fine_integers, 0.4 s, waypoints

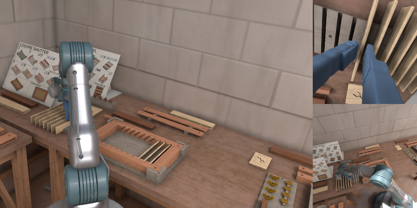R 533 297 59, 1 0 -100, 33 94 1, 14. Base. Camera -662 -289 761, 90 13 -42, 18 -98 10
53304,29742,5921,5293,30866,67,1400,0,0,0

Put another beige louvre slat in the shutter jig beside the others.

53188,29558,3544,5293,30868,61,1400,-10,0,-3
